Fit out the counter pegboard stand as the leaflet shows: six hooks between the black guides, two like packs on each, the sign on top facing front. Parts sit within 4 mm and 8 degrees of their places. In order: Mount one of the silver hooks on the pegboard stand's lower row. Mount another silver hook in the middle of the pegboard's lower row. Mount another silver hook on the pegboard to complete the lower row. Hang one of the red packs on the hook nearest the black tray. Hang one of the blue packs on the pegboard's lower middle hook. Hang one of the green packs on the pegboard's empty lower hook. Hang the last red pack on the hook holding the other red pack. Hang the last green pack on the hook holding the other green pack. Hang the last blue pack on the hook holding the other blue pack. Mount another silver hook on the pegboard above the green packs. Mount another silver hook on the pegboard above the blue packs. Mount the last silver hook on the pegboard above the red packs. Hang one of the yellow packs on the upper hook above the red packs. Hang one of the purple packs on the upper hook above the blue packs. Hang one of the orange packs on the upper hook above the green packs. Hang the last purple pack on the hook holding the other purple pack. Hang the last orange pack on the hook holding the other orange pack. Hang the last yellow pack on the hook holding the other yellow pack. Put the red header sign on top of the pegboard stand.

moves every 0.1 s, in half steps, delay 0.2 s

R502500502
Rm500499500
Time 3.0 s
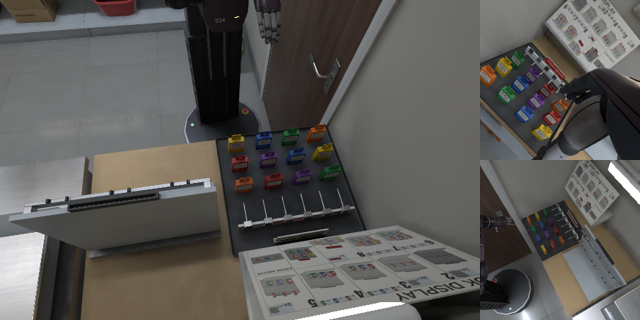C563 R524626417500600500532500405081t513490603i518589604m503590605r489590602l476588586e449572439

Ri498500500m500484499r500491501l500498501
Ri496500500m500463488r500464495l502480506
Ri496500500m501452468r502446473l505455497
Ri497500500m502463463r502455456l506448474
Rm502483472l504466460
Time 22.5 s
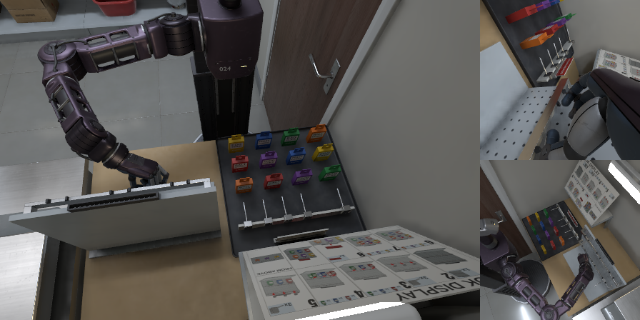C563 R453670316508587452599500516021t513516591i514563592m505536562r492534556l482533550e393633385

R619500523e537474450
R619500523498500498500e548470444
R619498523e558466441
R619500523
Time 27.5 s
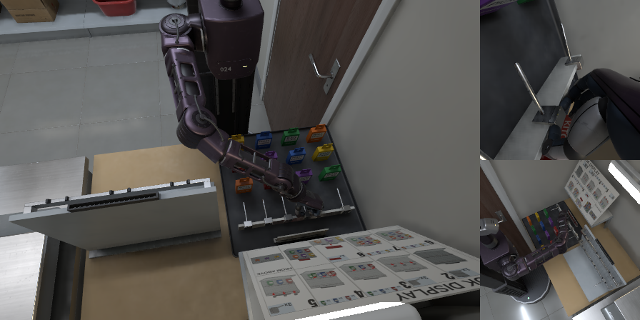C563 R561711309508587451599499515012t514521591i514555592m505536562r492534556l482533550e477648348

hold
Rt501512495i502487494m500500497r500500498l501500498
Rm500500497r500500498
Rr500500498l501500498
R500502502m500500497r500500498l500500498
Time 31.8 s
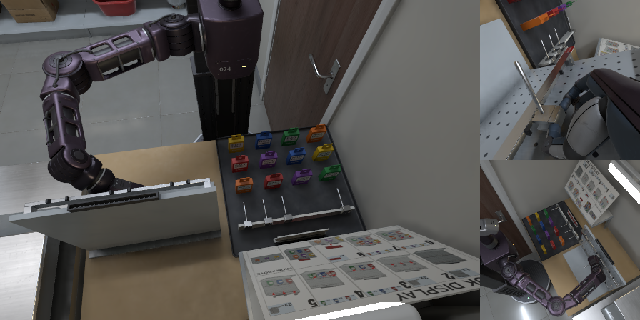C563 R441674301508589455599500516011t514523591i514555592m505537553r491536547l482535542e397633377

hold
R504498501
hold
hold
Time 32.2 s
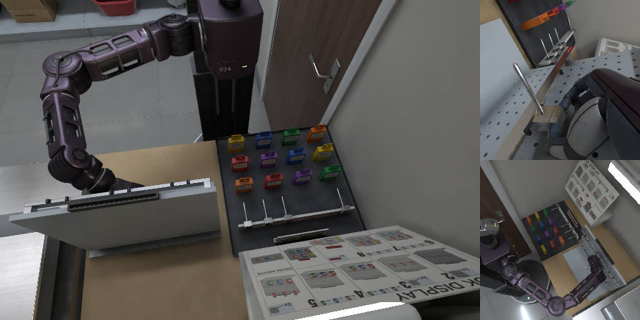C563 R441674301508589455599500516011t514523591i514555592m505537553r491536547l482535542e397633377

hold
hold
R500502500502502500500
R500508500
R500510500502502500500
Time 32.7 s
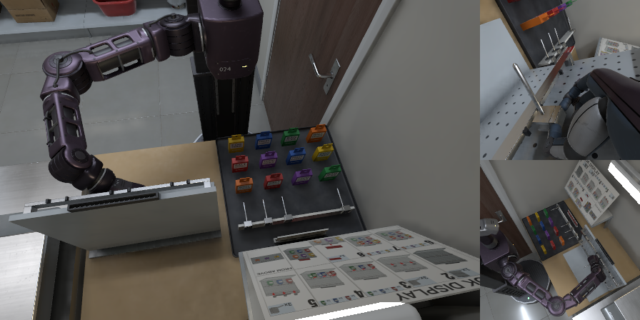C563 R442674301507589455599500516011t514523591i514555592m505537553r491536547l482535542e397633377

R502512502
R502512502
R502512502t501506497i502492496
R500510502t500504498i501493497
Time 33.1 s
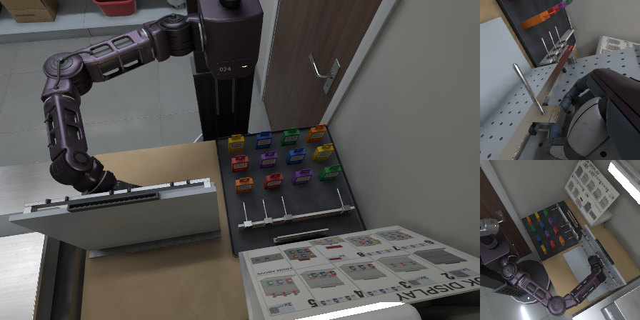C563 R441677300507589456599499515011t514523591i514555592m505537553r491536547l482535542e397634377

R502510502
R502512502t500506498i501492497
R502512502t500504498i501493497
R502510502t500505498i501492497
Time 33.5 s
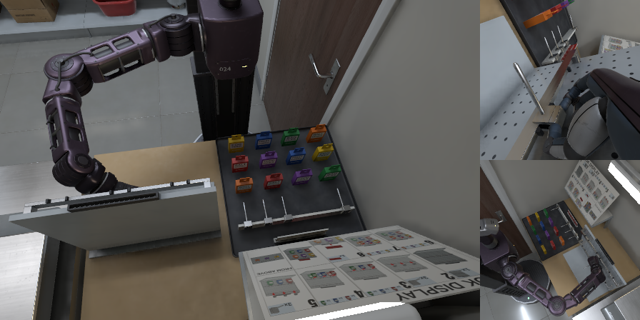C563 R441679300507589456599499515011t514523591i514555592m505537553r491536547l482535542e398635377

Rt501507497i502491496
Rt501508496i502490495
R503500504502500500500
Rt500508497
